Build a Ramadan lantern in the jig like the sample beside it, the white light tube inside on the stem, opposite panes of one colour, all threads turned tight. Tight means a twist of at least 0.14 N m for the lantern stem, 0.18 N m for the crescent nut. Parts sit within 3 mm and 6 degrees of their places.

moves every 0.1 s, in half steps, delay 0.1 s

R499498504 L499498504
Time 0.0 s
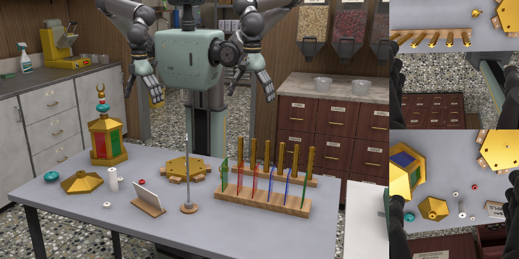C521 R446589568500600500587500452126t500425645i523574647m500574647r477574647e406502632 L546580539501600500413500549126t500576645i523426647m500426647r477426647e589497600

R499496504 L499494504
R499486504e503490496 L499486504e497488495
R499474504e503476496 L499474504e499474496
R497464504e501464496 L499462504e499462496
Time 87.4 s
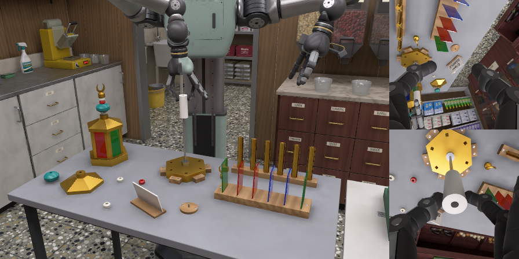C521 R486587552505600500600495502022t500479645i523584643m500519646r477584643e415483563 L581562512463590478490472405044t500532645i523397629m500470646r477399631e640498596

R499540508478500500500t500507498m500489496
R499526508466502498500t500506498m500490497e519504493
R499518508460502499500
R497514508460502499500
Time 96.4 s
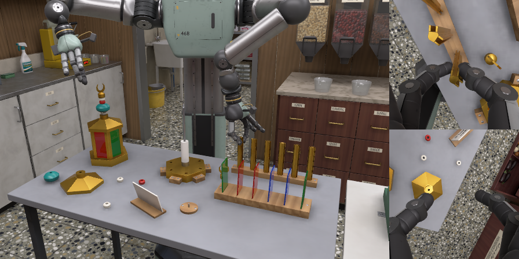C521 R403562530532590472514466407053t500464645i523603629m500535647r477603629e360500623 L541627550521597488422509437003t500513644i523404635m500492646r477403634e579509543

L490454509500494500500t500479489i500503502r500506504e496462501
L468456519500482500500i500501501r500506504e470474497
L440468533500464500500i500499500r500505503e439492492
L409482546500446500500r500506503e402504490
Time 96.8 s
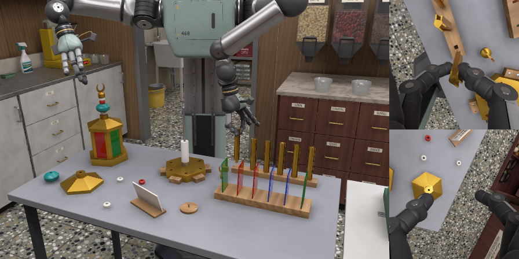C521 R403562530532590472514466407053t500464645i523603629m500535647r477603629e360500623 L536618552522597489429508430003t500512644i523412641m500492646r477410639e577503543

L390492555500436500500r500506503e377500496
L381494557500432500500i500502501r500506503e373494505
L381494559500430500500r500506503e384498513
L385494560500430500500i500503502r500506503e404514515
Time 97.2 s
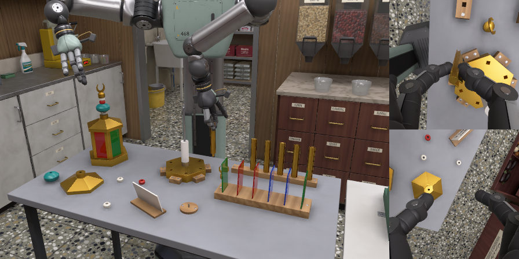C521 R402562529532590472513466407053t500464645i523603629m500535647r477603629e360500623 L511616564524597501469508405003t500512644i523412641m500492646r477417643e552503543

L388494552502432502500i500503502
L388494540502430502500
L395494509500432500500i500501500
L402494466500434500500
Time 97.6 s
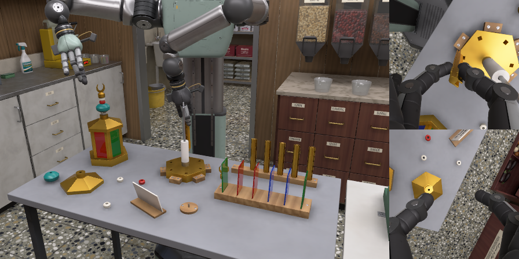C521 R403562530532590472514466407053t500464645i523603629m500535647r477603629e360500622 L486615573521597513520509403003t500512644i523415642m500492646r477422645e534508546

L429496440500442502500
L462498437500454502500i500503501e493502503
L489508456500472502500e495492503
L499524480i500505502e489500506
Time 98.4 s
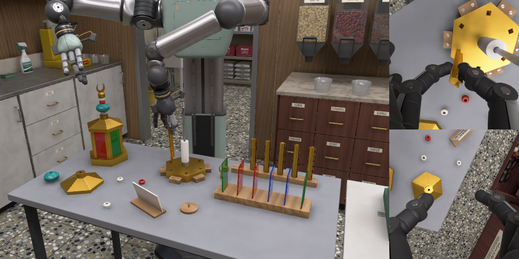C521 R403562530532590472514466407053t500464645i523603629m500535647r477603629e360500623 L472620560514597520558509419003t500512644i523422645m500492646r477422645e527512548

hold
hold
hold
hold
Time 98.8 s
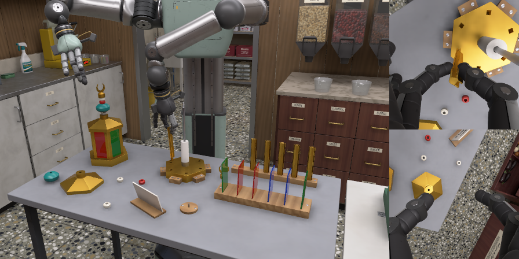C521 R403562530532590472514466407053t500464645i523603629m500535647r477603629e360500622 L472620560513597520558509419003t500512644i523422645m500492646r477422645e528512548

L506500503495496505500
L507502505492494511500
L507500505494496509500
hold
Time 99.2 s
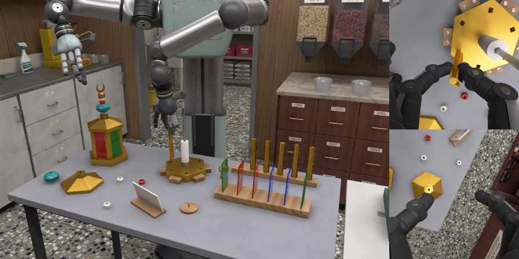C521 R402562530532590472513466407053t500464645i523603629m500535647r477603629e360500622 L473620560508598517560509420003t500512644i523422645m500492646r477422645e531512547

L502498500
hold
hold
hold
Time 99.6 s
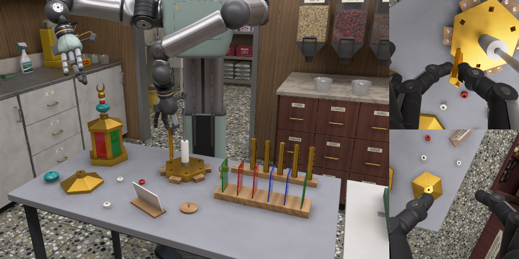C521 R402562530532590472514466407053t500464645i523603629m500535647r477603629e360500622 L473620560508598517560509420003t500512644i523422645m500492646r477422645e532512546

hold
hold
L506500501
L506500501
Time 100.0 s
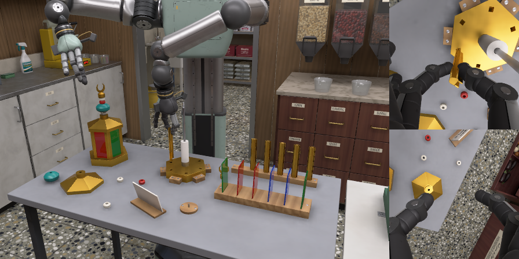C521 R403562530532590472514466407053t500464645i523603629m500535647r477603629e360500622 L473620560508598517560509420003t500512644i523422645m500492646r477422645e532512546

hold
hold
L501498504500500502500
L499498504
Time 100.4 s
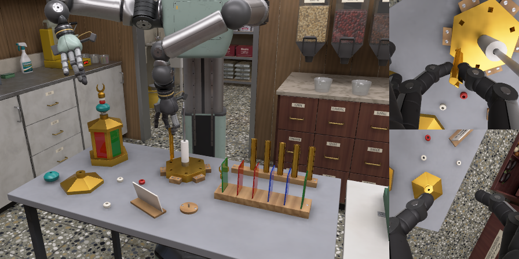C521 R403562530532590472514466407053t500464645i523603629m500535647r477603629e360500622 L473620560508598517560509420003t500512644i523422645m500492646r477422645e533513546

L501498504500500502500
hold
L502498502
hold
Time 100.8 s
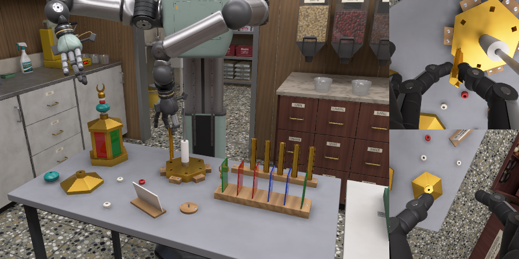C521 R403562530532590472514466407053t500464645i523603629m500535647r477603629e360500622 L473620560506598517560510420003t500512644i523422645m500492646r477422645e533513546

hold
hold
hold
hold
hold
L502498502
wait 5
L504502503498500500500
L504506501
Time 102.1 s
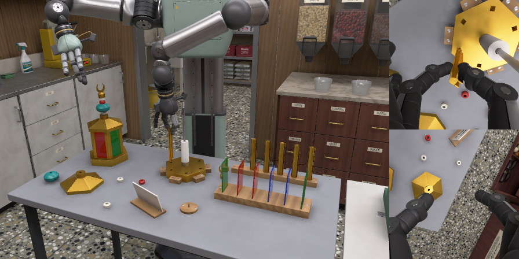C521 R403562530532590472514466407053t500464645i523603629m500535647r477603629e360500622 L473620560506598517560510420003t500512644i523422645m500492646r477422645e533513546

L502508502
L502508502
L502508502
L502506500
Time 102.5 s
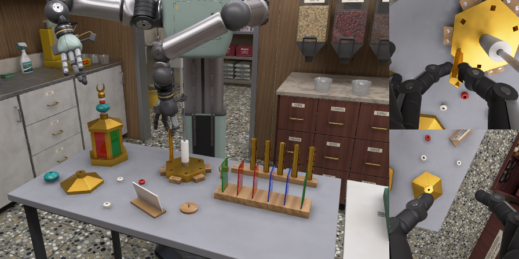C521 R403562530532590472514466407053t500464645i523603629m500535647r477603629e360500622 L473622560507598516560509420003t500512644i523422645m500492646r477422645e532514546

L502506500
L504508503
hold
L502502502
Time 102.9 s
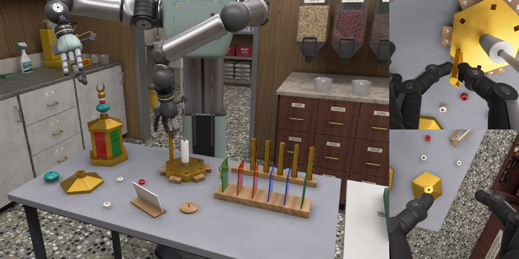C521 R403562530532590472514466407053t500464645i523603629m500535647r477603629e360500622 L473624560507598516560509420003t500512644i523422645m500492646r477422645e532515546

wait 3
Lt500489496m500517492
Lt500501500m500501500
Lm500499500
hold
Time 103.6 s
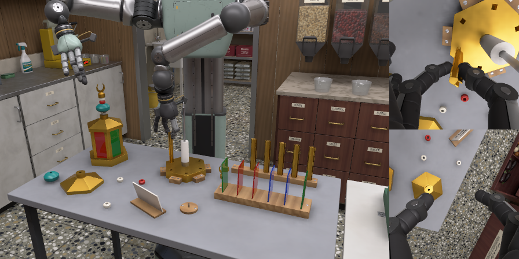C521 R403562530532590472514466407053t500464645i523603629m500535647r477603629e360500622 L473625560507598516560509420005t500514644i523422645m500491647r477422645e532516546

Lt500500499m500500499
Lt500501499m500500499
Lt500505500i500498499m500496500r500498499
L504494503t500510501i500488494m500489500r500487493
L503478505t500512501i500483491m500487500r500484491
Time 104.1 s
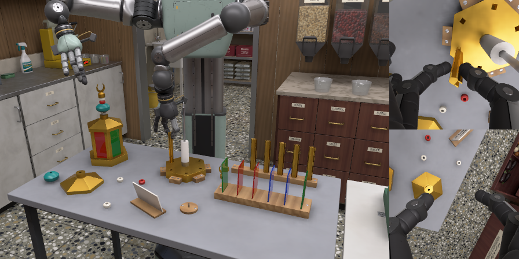C521 R403562530532590472514466407053t500464645i523603629m500535647r477603629e360500622 L473625560507598516560509420009t500516644i523422645m500489646r477422645e532515546

L505458509500504500500t500508500i500486492r500485490
L511446532500516500500t500504500i500487491r500488491
L523442557500532498500t500501500i500491493r500491493
L544452564500544498500i500493494r500494495
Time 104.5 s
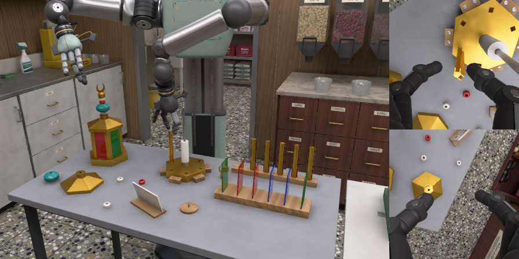C521 R403562529532590472514466407053t500464645i523603629m500535647r477603629e360500622 L474617563507598516556509417031t500526645i523405635m500477646r477404634e533511546

L566468556501550496500r500497497e512460500
L594494532501552496500e534468493
L618512511503554496500i500497497e553480488
L628520497503556496500i500497497e561484488
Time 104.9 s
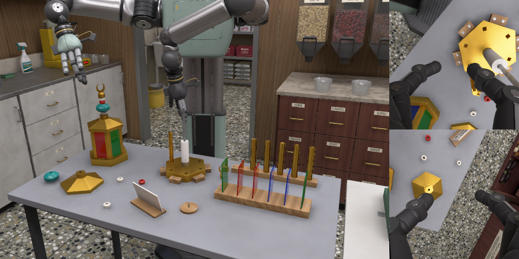C521 R402562530532590472514466407053t500464645i523603629m500535647r477603629e360500622 L487611574514598512523508403032t500526645i523400631m500476646r477398630e537502545

L628520487500556498500r500499500e564482490
L622518476498556498500
L618512461499556496500
L614510446499556496500
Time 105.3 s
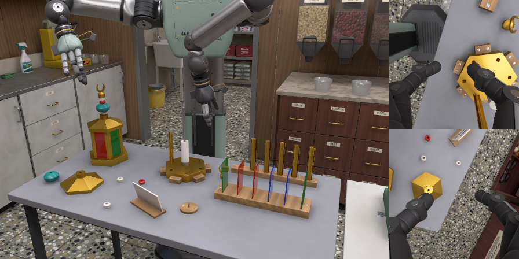C521 R403562529532590472514466407053t500464645i523603629m500535647r477603629e360500622 L514615570520598505481509402033t500526645i523400631m500476646r477397628e552498543

L608506433498556498500e603496503
L605506426498556498500e616510507
L602504426498554498500i500496497e621516516
L588504435496546497500e604516521
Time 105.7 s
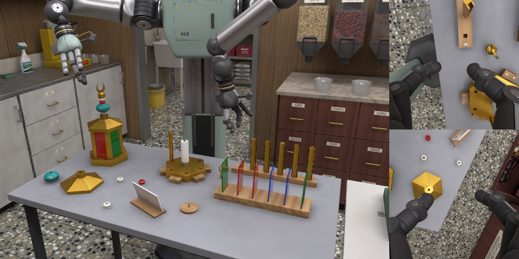C521 R403562530532590472513466407053t500464645i523603629m500535647r477603629e360500623 L541617554522597494439509421033t500526645i523400631m500476646r477397629e581498545

L569506451496536497500i500498498e589524523
L541514472498522498500e553526513
L518522491498510500500
L504516499498504500500
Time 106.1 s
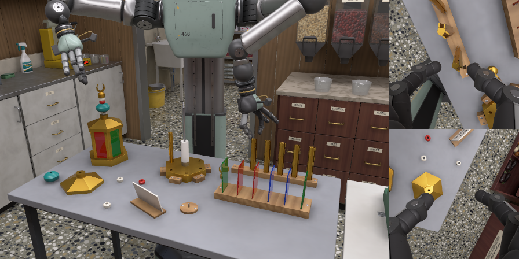C521 R403561530532590472514466407053t500464645i523603629m500535647r477603629e360500623 L553619545521597489423509436033t500526645i523397629m500476646r477397629e594502549

hold
hold
hold
L500514500t500499500m500501500e502524498
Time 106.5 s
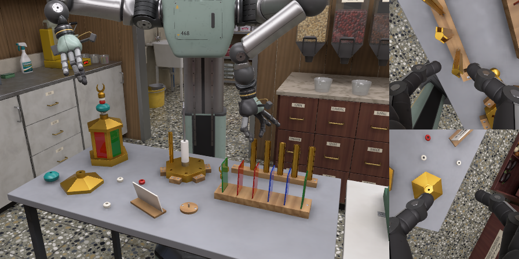C521 R402562530532590472513466407053t500464645i523603629m500535647r477603629e360500623 L553621545521597488422509438033t500526645i523397629m500476646r477397629e594503548

L500530500t500496500m500504500e508546499
Re503494496 L502530500e507540497
L500520500t500496500m500504500
L500510502t500496500m500504500
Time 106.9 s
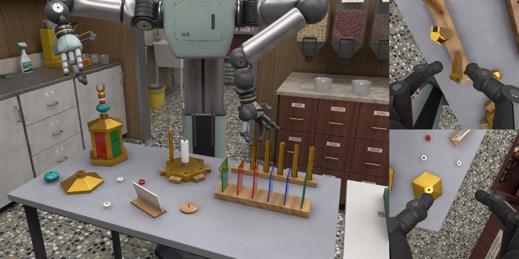C521 R403562530532590472513466407053t500464645i523603629m500535647r477603629e360500623 L553626545521597488422509438027t500523645i523397629m500478646r477397629e595510548

Lt500496500m500504500
Lt500496500m500504500
Lt500496500m500504500
Lt500496500m500504500
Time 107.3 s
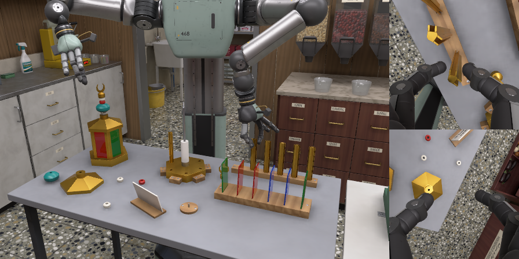C521 R403562530532590472514466407053t500464645i523603629m500535647r477603629e360500623 L553627545521597487422509438019t500519645i523397629m500483646r477397629e594511548

Lt500496500m500504500
Lt500496500m500504500
Lt500496500m500504500
Lt500496500m500504500
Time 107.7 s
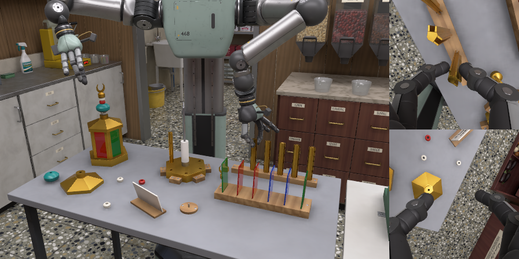C521 R403562530532590472514466407053t500464645i523603629m500535647r477603629e360500623 L553627545521597487422509438010t500515645i523397629m500487646r477397629e594511548

Lt500501500m500502500
Lt500493497i500503502m500512495r500501501
L504496503t500485493i500506505m500524487r500504504
L504478503t500478488i500506505m500531480r500507506
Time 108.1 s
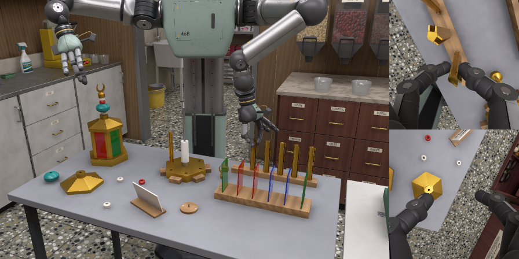C521 R403562530532590472514466407053t500464645i523603629m500535647r477603629e360500623 L553627545521597487422509438005t500513644i523399630m500491646r477398630e595511548

L500454498500496500500t500479489i500506505m500529482r500507506
L486438486500484500500t500479489i500506505m500530482r500506505e488450500
L470428471502466500500i500507505r500507505e472442495
L451418451502444500500i500507504r500506504e453446492
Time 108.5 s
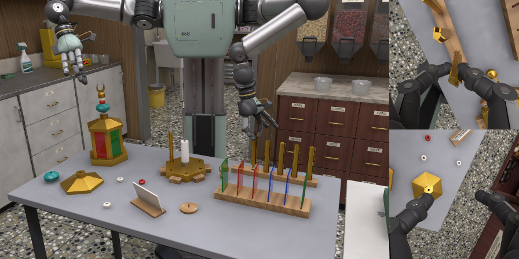C521 R403562530532590472514466407053t500464645i523603629m500535647r477603629e360500623 L552619543521597488426508434003t500512644i523405636m500491645r477405635e594505548

L436416437502426502500i500507504e435438491
L427414429502418502500i500507504r500505503e420436493
L422416430502414502500i500507504r500505503e413440498
L412430443502412502500i500507504r500505503e407462497
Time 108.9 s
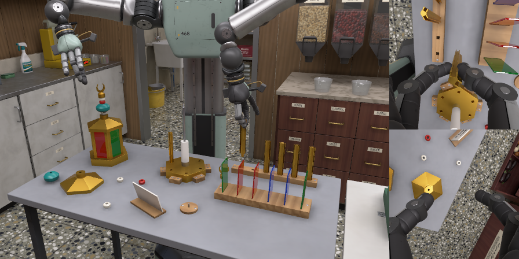C521 R403562529532590472514466407053t500464645i523603629m500535647r477603629e360500623 L539601530523597501467508406003t500512644i523414641m500491645r477411640e582491547

L398444457502410502500e403482496
L382466476500410502500i500504502r500503501e402504494
L375488494500412502500e410516495
L380514517500412502500r500503501e433540491
